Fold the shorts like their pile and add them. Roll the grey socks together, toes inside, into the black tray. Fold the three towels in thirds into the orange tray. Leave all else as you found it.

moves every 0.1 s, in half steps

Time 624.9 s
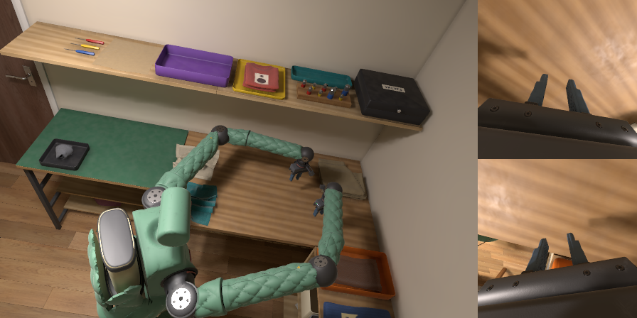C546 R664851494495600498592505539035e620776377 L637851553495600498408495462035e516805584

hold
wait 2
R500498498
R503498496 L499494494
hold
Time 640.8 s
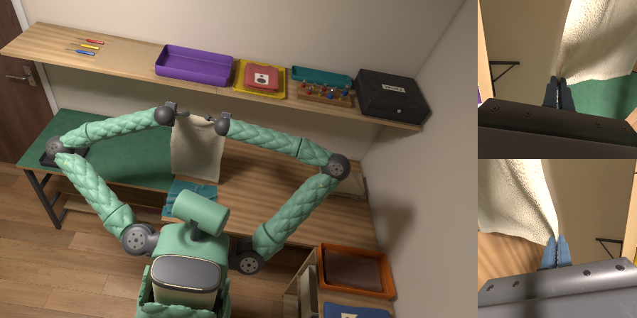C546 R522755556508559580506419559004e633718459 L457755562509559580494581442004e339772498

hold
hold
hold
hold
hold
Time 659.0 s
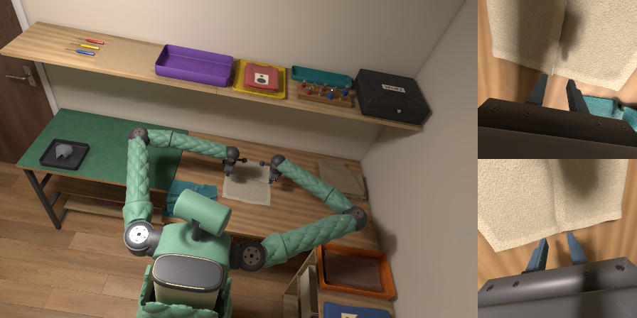C546 R604865557502598519510481598035e685796453 L538865564502598519490519402035e411794549

R494504446494500501500 L493504450494500501500
R493506440492500500500 L493504440494500501500
R490506435492500500500e508508479 L492506435492500500500e506510503
R492506435492500500500e508506477 L494508436490500500500e506508503
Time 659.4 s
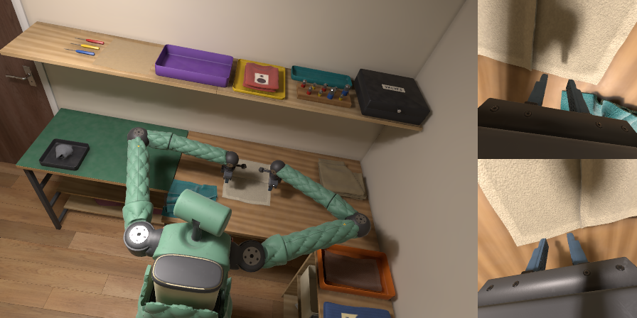C546 R602866544501599514510486599035e688799446 L536866551501599514490514402035e411795550

R492506433492500500500e509510475 L492508435492500500500
R493506431492500500500e509514473 L492508433492500500500
R491504437492500500500 L493506440492500500500
R492504446492500500500 L494504446492500500500
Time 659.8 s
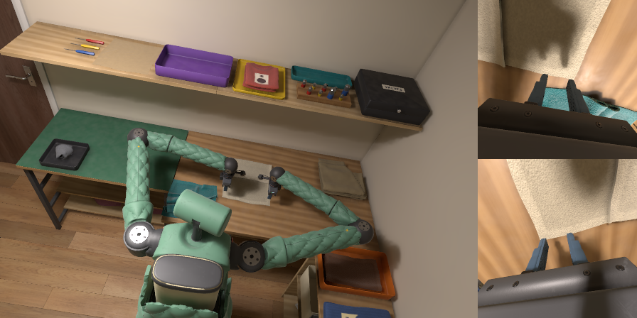C546 R601868532501600509510491599035e690802439 L535868539501600509490509401035e411796550

R494504458494500501500 L496504458494500501500
R495502471496500501500 L495502473496500501500
R497500483 L497500485
hold
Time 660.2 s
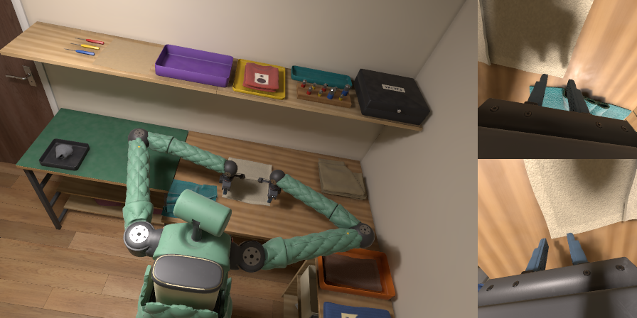C546 R601869525500600505510495599035e691804436 L535869533500600505490505401035e411797550

hold
hold
R498498498 L498500498
R498504498 L498504498500504500500
R498512498 L499512496502506500500
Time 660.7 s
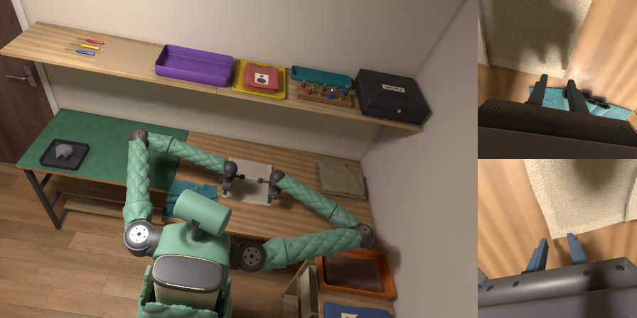C546 R601870525500600505510495599035e691804436 L535870533500600505489505401035e411797550

R498520500502500498500 L499520496502508498500
R498526500 L499528496
R498532498 L498534498500502500500
R500532498 L498534500
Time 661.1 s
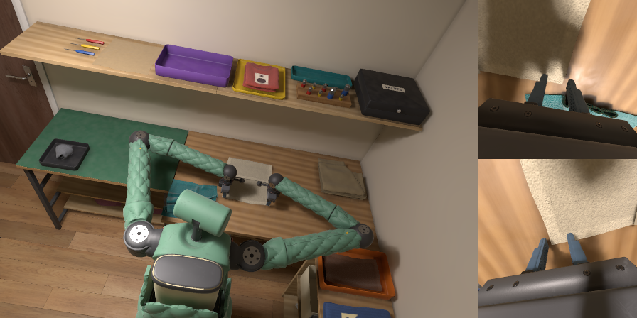C546 R601877525501600506510494599035e691806436 L535877533501600506485506401035e412801551

R500528500e495500513 L498528498
R498520498 L498520498e506512503
R498510498 L498512498
R498504498500500500497
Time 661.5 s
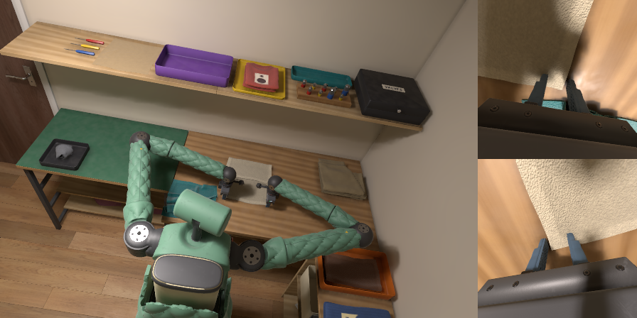C546 R601881525501600507510493599036e691805437 L535881533501600506485506401036e413803551

R498502498500500500509
hold
hold
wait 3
R499502504504500499492 L499500504506500499492
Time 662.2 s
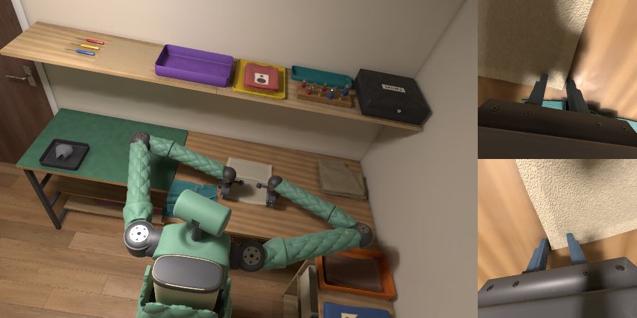C546 R601881525501600507510493599034e691806437 L535881533501600506485506401035e413803551

R498502510511500498500 L500500510513502498500
R499502514516500499500 L501500514515502497500
R499502516516500499492 L501500514513500498492
L500502510508498500500
